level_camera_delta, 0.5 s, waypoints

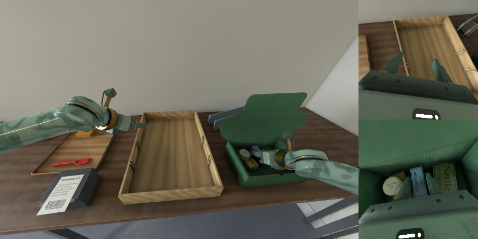R 372 459 357, -8 68 73, 99 1 10, 39. L -185 309 389, 28 68 68, 93 0 -38, 77. Base. Head 8 37. Camera 505, 0 60 80, 100 0 0

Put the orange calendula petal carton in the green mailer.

R502451490500500499500 L448469514500458501500 B500500500
